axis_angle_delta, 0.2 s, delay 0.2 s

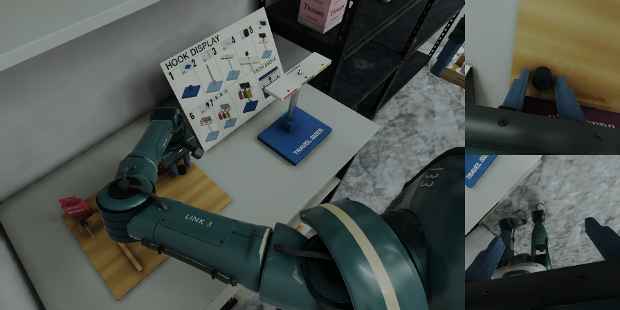R 351 -224 376, 0 0 -100, 0 -100 0, 110. L 510 392 28, -1 -1 -100, -46 89 0, 35. Base. Camera 3 365 756, 56 -15 -81, -28 -96 -2

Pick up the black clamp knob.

left position: 0.0 0.0 0.2; gripper: 0.0
base: 0.0 0.0 0.0
